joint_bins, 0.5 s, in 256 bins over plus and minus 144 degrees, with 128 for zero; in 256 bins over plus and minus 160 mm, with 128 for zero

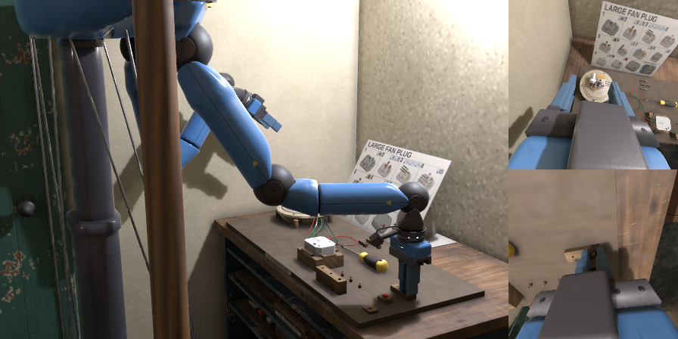R joints 26 25 66 0 -90 -26, 534 -438 45, 1 0 -100, 0 -100 0, 15. L joints 7 2 142 6 -95 -4, 513 250 348, 77 0 -64, 0 -100 0, 62. Torso joints 832. Base. Camera -318 -1448 638, 40 89 -23, 91 -41 -2

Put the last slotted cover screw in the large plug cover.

128 128 130 128 126 128 0 128 128 128 128 128 128 169 128 128 128 128
